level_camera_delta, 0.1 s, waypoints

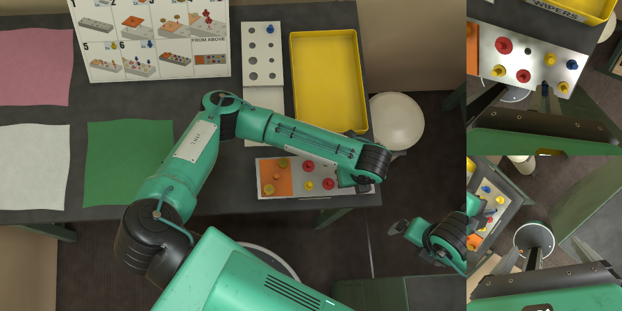R 413 1127 91, 0 100 0, 82 0 -57, 110. L 315 1286 270, 0 100 0, 99 0 16, 12. Base. Camera 2221, 0 97 26, 100 0 0

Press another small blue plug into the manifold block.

R500500500500500500500 L500505500499500500488 B500499500
